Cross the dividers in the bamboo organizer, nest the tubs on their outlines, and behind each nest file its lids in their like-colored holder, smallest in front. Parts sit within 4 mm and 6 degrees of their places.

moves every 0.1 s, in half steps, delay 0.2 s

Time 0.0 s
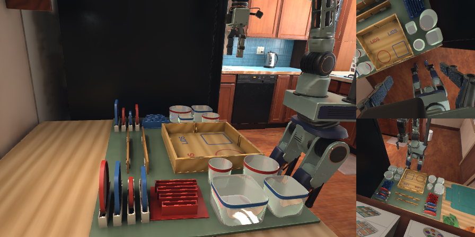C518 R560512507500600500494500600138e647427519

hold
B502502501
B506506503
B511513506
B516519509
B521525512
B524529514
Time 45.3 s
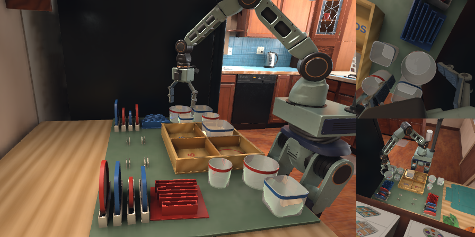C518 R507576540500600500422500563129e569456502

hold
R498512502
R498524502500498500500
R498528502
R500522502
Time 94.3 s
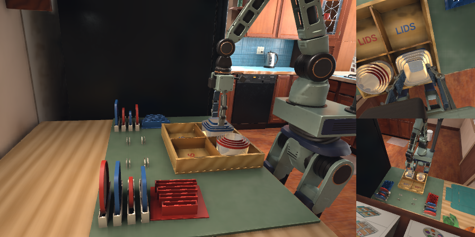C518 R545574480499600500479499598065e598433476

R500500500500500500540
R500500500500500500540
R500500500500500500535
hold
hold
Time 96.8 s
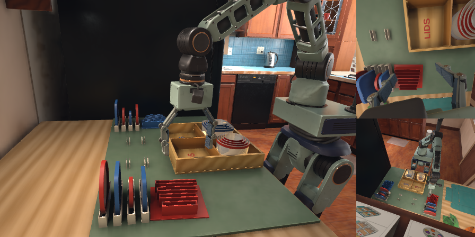C518 R508571391500600501596500529119e579463427

R481548461498520502500
R492534485498508502500
R497516495
hold
hold
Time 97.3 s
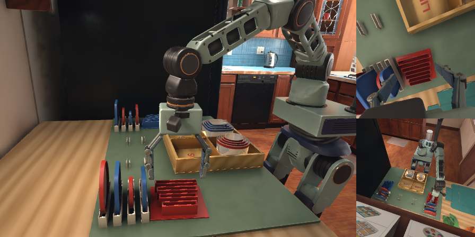C518 R503581380500600500599500511119e575477420

hold
R502522502
R504544503502498500500
R504552503
R500542498
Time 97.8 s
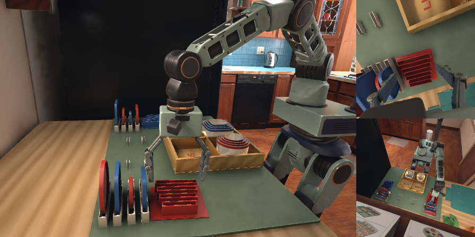C518 R504586381499600501599500512119e574478419

R500524500
R500508500
hold
hold
R500500500500500500460
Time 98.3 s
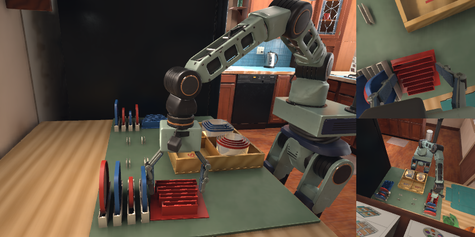C518 R504591380499600501599501512119e573481418

R500500502500500500460
R500500502500500500460
R500500500500500500460
R500500500500500500490
R500500500500500500490
R500496500500500500490
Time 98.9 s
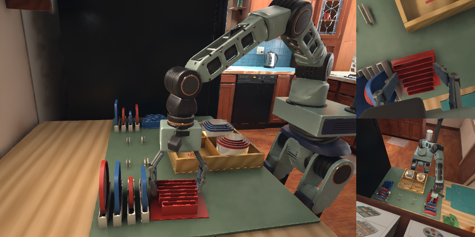C518 R504591380499600501599501512106e573481418

R500478500
R500456500
R501440506500494500500
R504434515500486498500
R506446529500472498500
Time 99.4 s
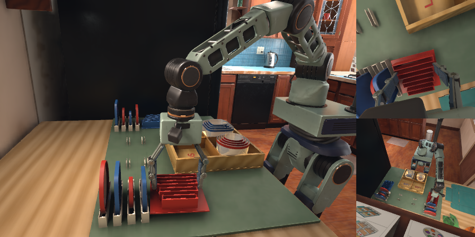C518 R504583381499600501599501514106e575476420

R508462545500460500500
R510478558500450500500
R511486564500442498500
R511494566500440498500
R511498566500440498500
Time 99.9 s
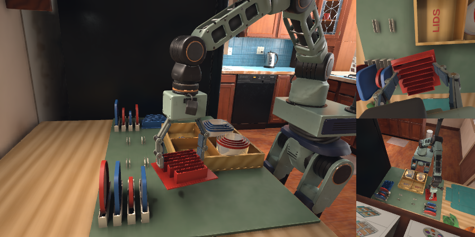C518 R507574394499600500586501552106e577463429

R513498566500440498500
R513498566500440500500
R511500566502440500500
R511500566502440500500
R511500566500440498500
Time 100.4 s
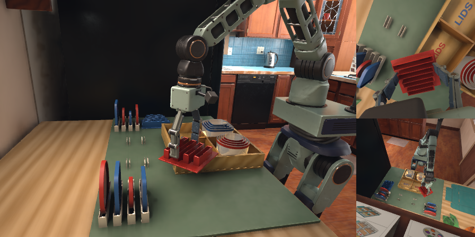C518 R510574412499600500543501590106e577454442

R511500566500440498500
R512502562500444498500
R511502556502450498500
R508504542502462500500
R505506525500476500500
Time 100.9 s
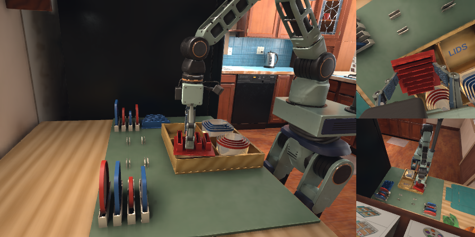C518 R513574429499600500490500600106e577448454

R503506510
hold
R500500500
hold
R500504500
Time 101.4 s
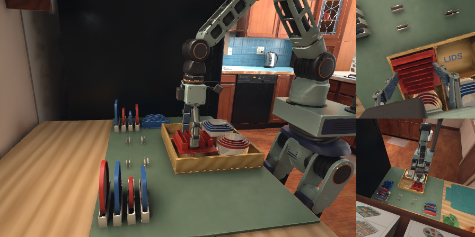C518 R514575433499600500480500598106e577448457

R500522500
R500544500
R500554500
R502552500
R502540502500498502500
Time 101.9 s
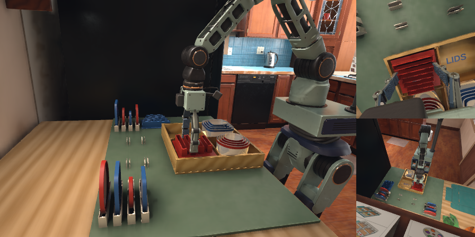C518 R514585433500600500480500598106e573452455

R502524502
R502512500
hold
hold
R500502500502502500510
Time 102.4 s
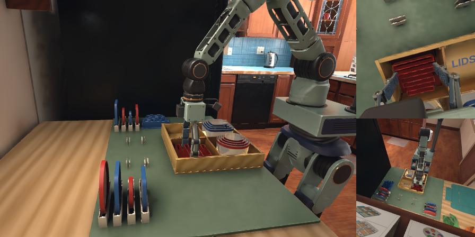C518 R514590433499600499479500598106e570455455

R500502500502502500509
hold
hold
R500496500
R500476500
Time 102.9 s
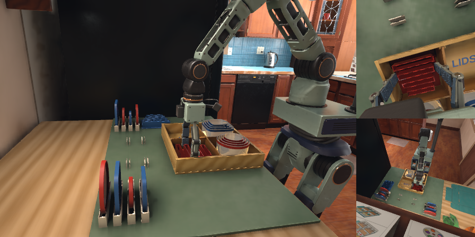C518 R514590433499600500480500598115e570455454

R498456502500498500500
R497444510500494500500
R489444525500488500500
R477462553500472498500
R465482582500458498500
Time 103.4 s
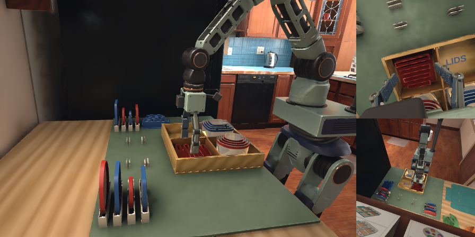C518 R513579435498600500475499597115e575449458

R454494603500448500500
R450498612500442500500
R448500614500440500500
R448502616500440500500
R448500618502440500500
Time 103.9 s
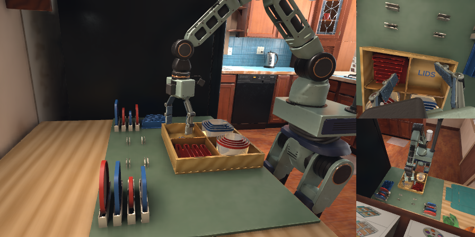C518 R501576462499600500432500573115e569451475

R450500616502440500500
R450502614500440500500
R448502616500440500500
R448504616500440502500
R450504612502442502500
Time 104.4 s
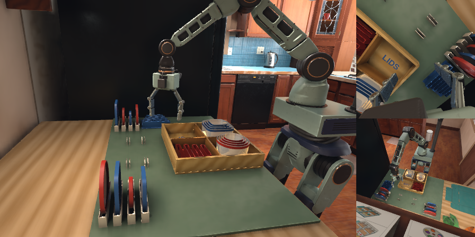C518 R487576495500600500403500524115e563461496

R456508601502448502500
R465514578500458502500
R478522545502476502500
R489524519502490502500
R495514503
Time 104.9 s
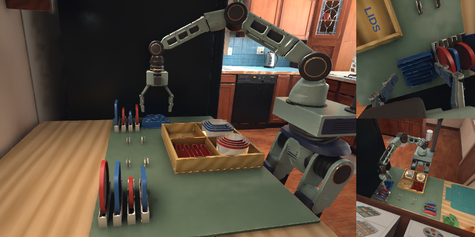C518 R477580519499600499402499481115e558475509

hold
hold
R500500498
hold
hold
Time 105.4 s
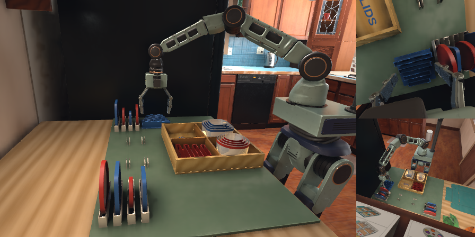C518 R476582519499600500402499481115e557476509

R502500500500500500514
hold
R500500500
hold
hold
hold
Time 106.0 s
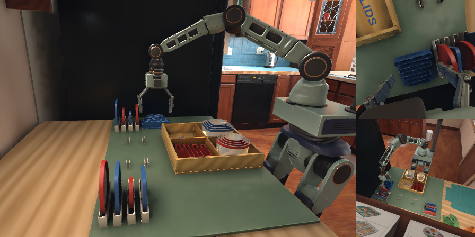C518 R476582519499600500402499481129e557476509

R500512500
R500532500498500498500
R500546500
R500548500
R500534500
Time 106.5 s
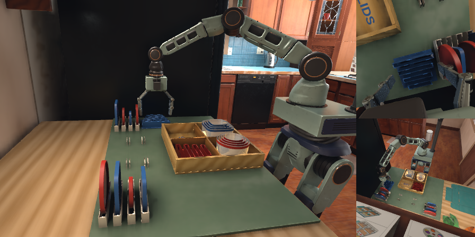C518 R476589519500600499402500481129e556480510

hold
hold
hold
hold
R500500500498500500460
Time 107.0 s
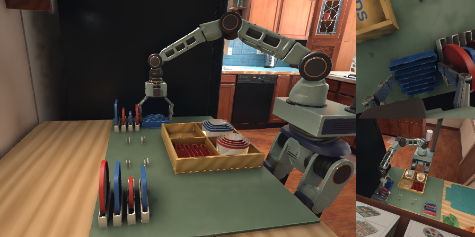C518 R477592519500600499402500481129e555482510

R500500500498500500460
R500500502500500500460
R500500500500500500460
R500500500500500500490
R500500500500500500490
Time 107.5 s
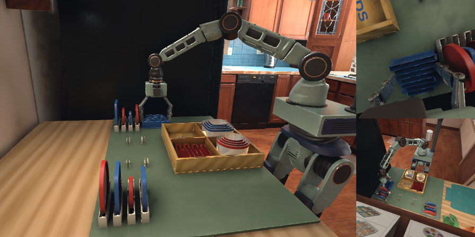C518 R477592519500600498402500481117e555483511

R500488500500500500490
R500466500
R502436498502502500500
R505412495500506500500
R511410481500518500500
R523432465500534498500
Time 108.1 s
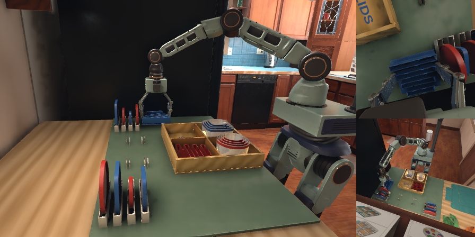C518 R477582519499600499402499482117e558475509

R531456448500546498500
R537472438500556498500
R541486435500562498500
R541494433500564498500
R541498433500562498500
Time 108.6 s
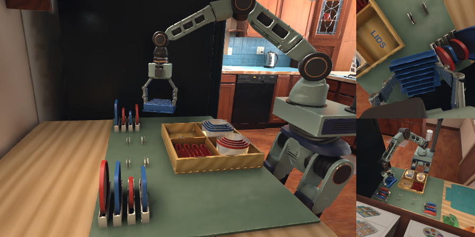C518 R484568507499600499403500523117e565460500

R541498433500562498500
R541498433500562498500
R541498433500562498500
R541502433500562498500
R541506433500564498500
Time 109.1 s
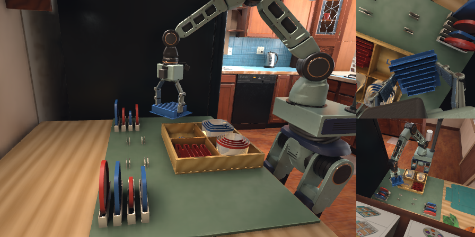C518 R497568486500600500437500578117e571450486

R536512442500554500500
R528520455500542500500
R518528470500528498500
R508534487500512498500
R501530496
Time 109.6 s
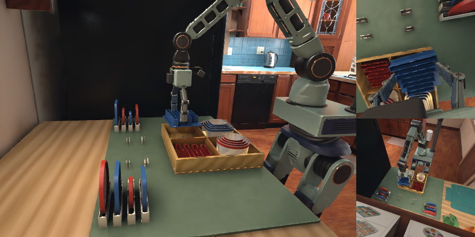C518 R505572472500600500478500598117e574447476

R500514500
hold
hold
hold
R498522500
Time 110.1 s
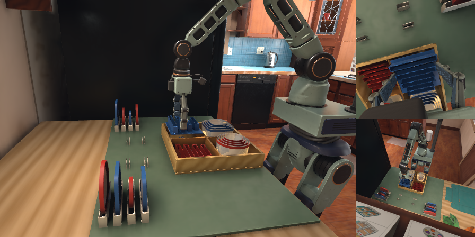C518 R505576472500600500479500598117e572449476

R498544500
R498554500
R502550498
R504538499
R502526500500500500500
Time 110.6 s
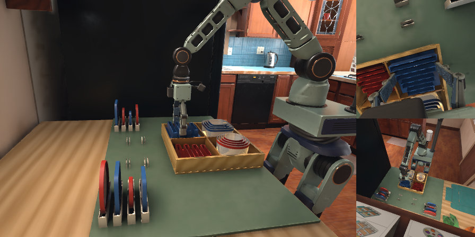C518 R505585472501600500479500598117e567454476

hold
R500504502
hold
hold
R500502502498500500510
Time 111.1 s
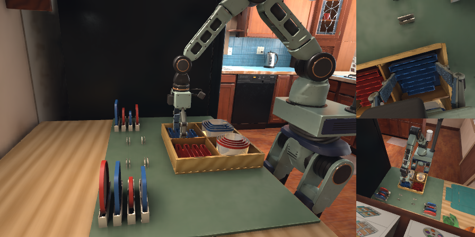C518 R505590471501600500479500598117e565456475

R500502500498500500507
hold
R500498500
R500486500
R500466500
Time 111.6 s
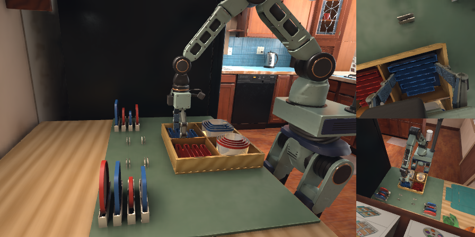C518 R505591472501600500479500598121e565456476

R499436492
R497414479500500502500
R492418456499500504500
R487436434499500504500
R482460409499500506500
